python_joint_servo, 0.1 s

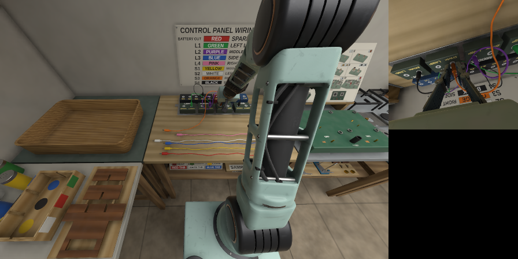R joints -3 22 -9 114 34 10 -35, 627 -35 71, 58 -1 -81, 1 100 0, 17. Torso joints 292. Base. Camera -3 134 565, 65 0 -76, -1 -100 0
arm.servo_j([-0.052, 0.392, -0.153, 1.988, 0.591, 0.169, -0.615])
arm.gripper.move(0.017)
torso.move(0.292)
base.move(0.000, 0.000, 0.000)

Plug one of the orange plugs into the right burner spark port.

arm.servo_j([-0.068, 0.399, -0.173, 1.974, 0.583, 0.186, -0.603])
